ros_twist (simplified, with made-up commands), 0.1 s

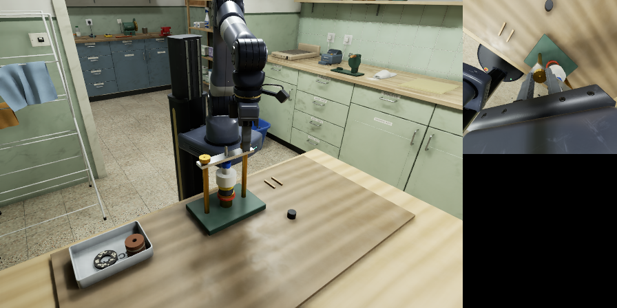R 428 -288 1026, 0 0 -100, 70 -72 0, 26. Base. Camera 849 -804 1360, -59 65 -48, 73 68 1

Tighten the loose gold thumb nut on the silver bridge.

twist: {linear: {x: -0.004, y: -0.001, z: 0.000}, angular: {x: 0.00, y: 0.00, z: 0.03}}
gripper: {position: 0.017}
cmd_vel: {linear: {x: 0.000, y: 0.000}, angular: {z: 0.00}}
